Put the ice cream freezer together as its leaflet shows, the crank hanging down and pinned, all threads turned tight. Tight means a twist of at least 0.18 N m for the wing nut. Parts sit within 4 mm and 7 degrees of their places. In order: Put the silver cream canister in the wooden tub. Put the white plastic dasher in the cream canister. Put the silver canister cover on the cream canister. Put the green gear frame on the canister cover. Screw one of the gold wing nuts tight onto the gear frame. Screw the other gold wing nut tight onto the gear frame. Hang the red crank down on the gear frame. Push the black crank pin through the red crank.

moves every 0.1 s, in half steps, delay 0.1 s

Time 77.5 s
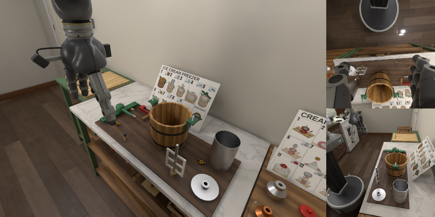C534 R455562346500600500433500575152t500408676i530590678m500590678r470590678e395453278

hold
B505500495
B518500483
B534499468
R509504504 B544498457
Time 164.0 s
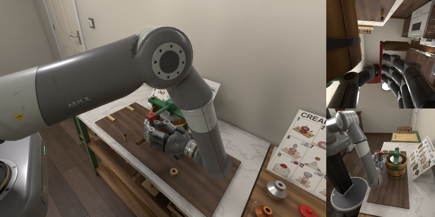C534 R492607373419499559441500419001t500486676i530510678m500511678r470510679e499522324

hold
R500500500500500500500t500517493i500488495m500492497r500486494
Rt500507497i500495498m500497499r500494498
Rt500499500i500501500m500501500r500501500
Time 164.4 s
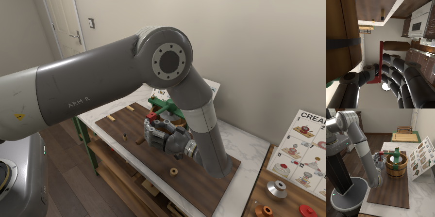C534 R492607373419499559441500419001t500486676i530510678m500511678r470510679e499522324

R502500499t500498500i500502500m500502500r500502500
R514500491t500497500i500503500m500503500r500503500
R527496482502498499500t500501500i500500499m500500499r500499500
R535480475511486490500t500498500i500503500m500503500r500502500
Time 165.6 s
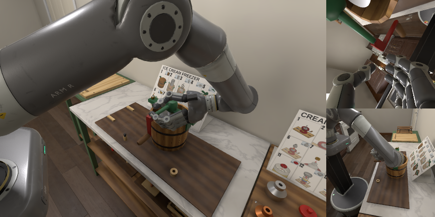C534 R499583369408537512507547412024t500475676i530523678m500523678r470523678e495505316

R466466523516466442500
R459476527514470438500
R452486530513474435500
R447498535511480437500
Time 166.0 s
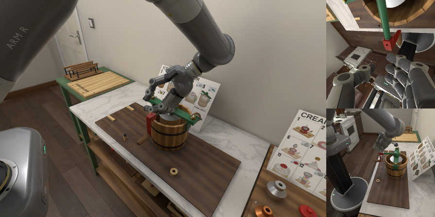C534 R491578374432573498549543425024t500475676i530523678m500523678r470523678e475482321

R444508536508486438500
R442526538508490440500
R438544539507492442500
R437562541505496450500
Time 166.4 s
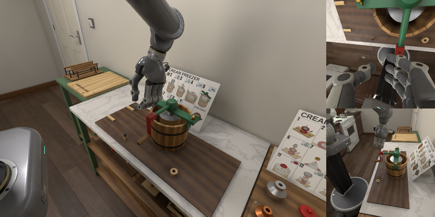C534 R479583383472596497572519433024t500475676i530523678m500523678r470523678e450465319

R441580540505498460500
R448594537504500472500
R454604530502500484500
R459608527
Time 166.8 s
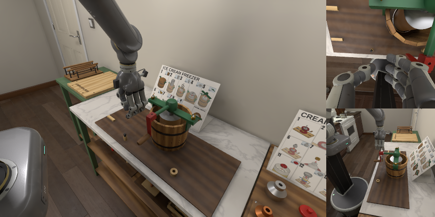C534 R466604392499600500576501435024t500475676i530523678m500523678r470523678e439465328

R464606524
R468598521
R476584517e514544557
R481562512e511534542
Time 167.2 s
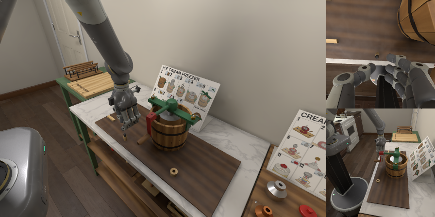C534 R460623397499600499576500435024t500475676i530523678m500523678r470523678e441473340

R488540507e506522528
R495522503e501512515
R498510501e501506504
Re502500500
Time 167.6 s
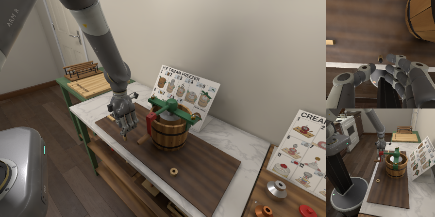C534 R457631399499600500576500435024t500475676i530523678m500523678r470523678e443479347

hold
hold
R500512498500500498500
R500526498
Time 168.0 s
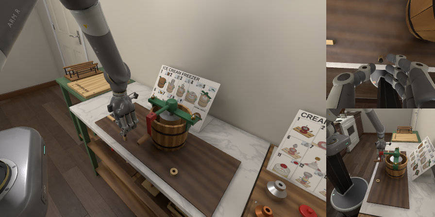C534 R457631399499600500576500435024t500475676i530523678m500523678r470523678e443479347

R500538500t500502500i500499500m500498500r500498500
R500544500i500498500
R500536500i500499500
R500522500t500502500i500497500m500497500r500497500
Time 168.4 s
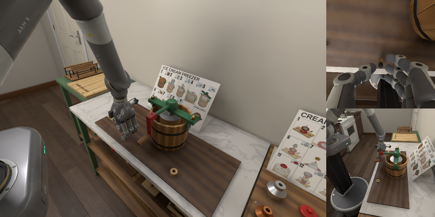C534 R457640399500600500576500435021t500477675i530522678m500522678r470522678e444484352

R500510500t500504500i500495500m500495500r500495500
R500504498m500495500r500495500
R500502500t500504500i500495500m500495500r500495500
Rt500504500i500495500m500495500r500495500
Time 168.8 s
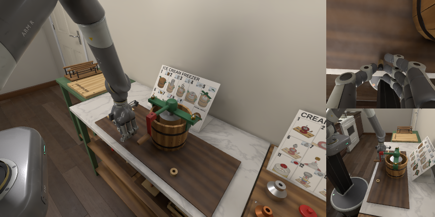C534 R457642399500600500576500435012t500480675i530517678m500516678r470516678e444486354

Rt500501500m500499500
Rt500501499i500500499m500499499r500500499
Rt500503498i500500499m500497498r500500499
hold
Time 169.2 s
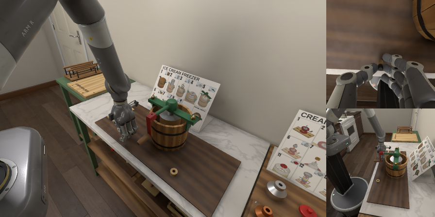C534 R457642399500600500576500435011t500481675i530514677m500516678r470514678e444486354

R500496500t500504499i500499500m500496499r500499500
R500482500
R502462499
R507442496
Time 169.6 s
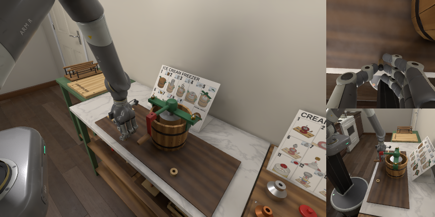C534 R457638399500600500576500435010t500483675i530513677m500516678r470513677e443483352

R512424493
R522404487498500500500e490446436
R531390483497500497500m500495498e488444427
R535384481
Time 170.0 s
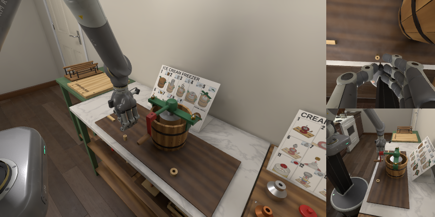C534 R462617396502600500576499435010t500483675i530513677m500516678r470513677e441471338

R538386480496500499500
R547390476494500499500
R558398470495500497500
R574410464
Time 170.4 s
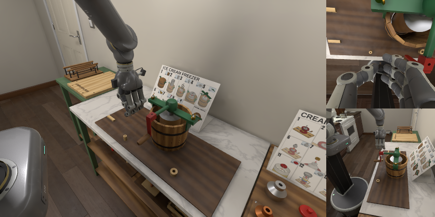C534 R472593391504600498576496435010t500483675i530513677m500516678r470513677e436462323

R582426457496500499500
R582446457497500497500
R570464463497500497500
R549478474
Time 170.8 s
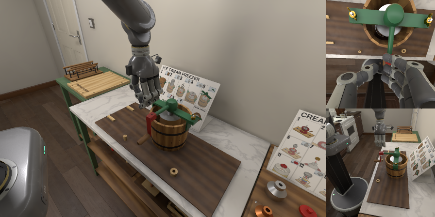C534 R487581382505600497576494435010t500483675i530513677m500516678r470513677e436460316

R531490483
R516498491
hold
hold
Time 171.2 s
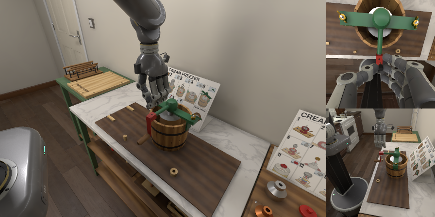C534 R493579379505600496576494435010t500483675i530513677m500516678r470513677e437459315

hold
R500514500501502502500
R500528500503502505500
R500530500
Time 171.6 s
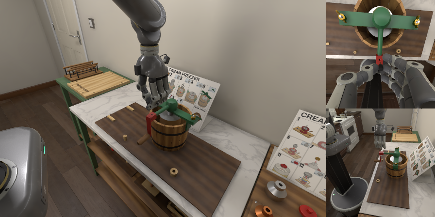C534 R493581379504600496575495434010t500483675i530513677m500516678r470513677e438460315

R500524500
R498518500
R500514500
R500508500
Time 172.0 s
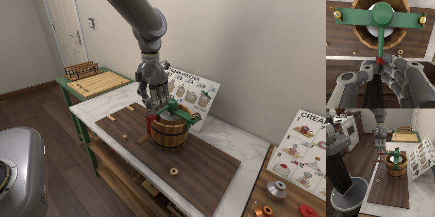C534 R493586379503600497575496434010t500483675i530513677m500516678r470513677e440461318

hold
hold
R500510500
R500520500
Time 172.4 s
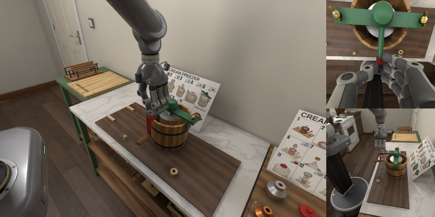C534 R493587379503600497575496434010t500483675i530513677m500516678r470513677e440461318

R500522500
R500518500t500502500m500496499
R500510500502498500500t500501500m500499500
Rt500499500i500501500m500501500r500501500
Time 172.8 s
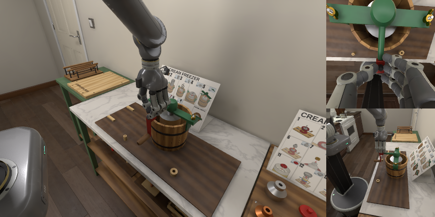C534 R493591379503600497575496434010t500482675i530513677m500516678r470513677e442462320

Rt500498500i500503500m500502500r500503500
R500498500t500496500i500504500m500503500r500504500
R500484500t500495500i500505500m500504500r500505500
R500466498i500505500r500505500
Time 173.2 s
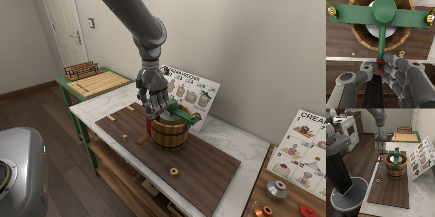C534 R493591379503600498576496435016t500480675i530516677m500519678r470516677e442462319

R494438490t500489501i500513501m500510500r500513501
R488416483501500502500i500512501m500510500r500512501
R484416482503500505500t500492500
R486430482r500504500
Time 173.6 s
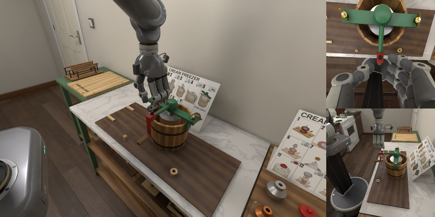C534 R491574376502600500576498435037t500469676i530529678m500530678r470529678e434457310

R491452488501500504500
R494472492
R497488497
hold
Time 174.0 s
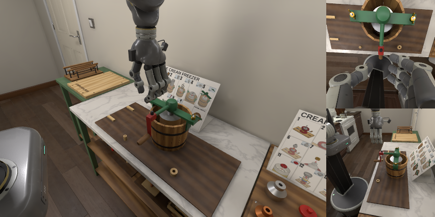C534 R489567374500600500576500435039t500468676i530530678m500531678r470530678e431456306

R500500500
hold
hold
hold
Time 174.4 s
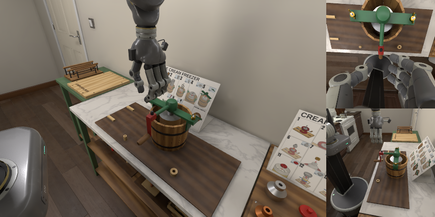C534 R489567374500600500576500435040t500468676i530530678m500531678r470530678e431456306

hold
hold
hold
hold
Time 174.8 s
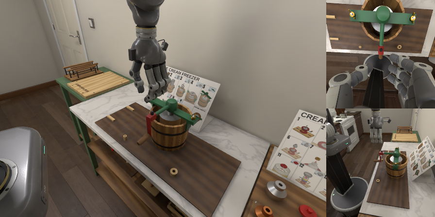C534 R489567374500600500576500435040t500468676i530530678m500531678r470530678e431456306

hold
hold
hold
hold
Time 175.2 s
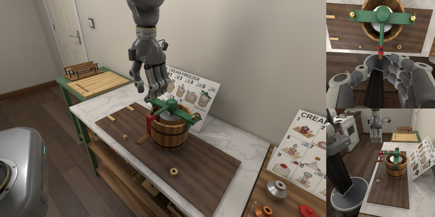C534 R489567374500600500576500435040t500468676i530530678m500531678r470530678e431456306

hold
hold
hold
hold
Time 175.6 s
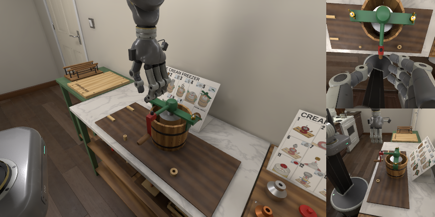C534 R489567374500600500576500435040t500468676i530530678m500531678r470530678e431456306

done
